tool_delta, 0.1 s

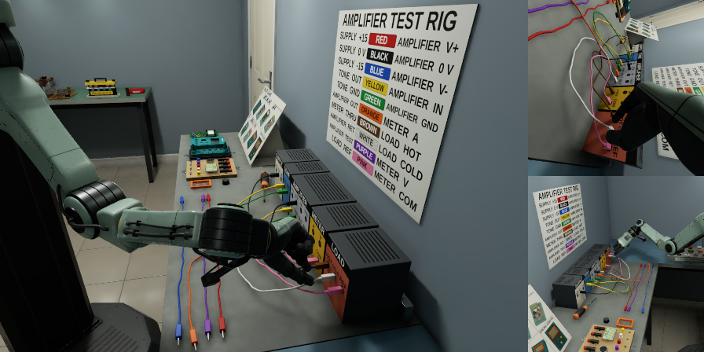R 91 466 510, 67 75 -2, 4 -1 100, 8, tips 20 37 149, 21 75 150, 8 53 90, -14 48 80. Base. Camera 576, 0 44 90, 100 -1 0

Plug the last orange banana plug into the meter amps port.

R510493477510500513499t500500500i500500500m500500500r500500500 B500500500
